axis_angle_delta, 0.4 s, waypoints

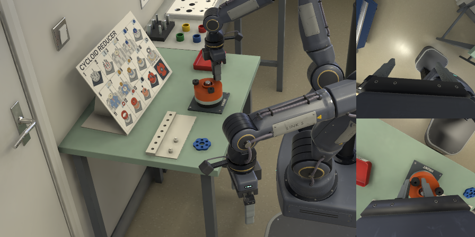R 448 -231 101, 0 0 -100, -51 86 0, 31. L 202 461 200, 0 0 -100, 47 -88 0, 110. Base. Camera -10 1367 1186, 29 -74 -61, -95 -30 -9

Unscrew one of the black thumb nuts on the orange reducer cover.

right position: 0.0 0.0 -0.1; rotation: -0.35 0.29 0.89 0.1; gripper: 1.2
left position: 0.0 0.0 0.0; rotation: 0.16 -0.99 0.03 0.1
base: 0.0 0.0 0.0
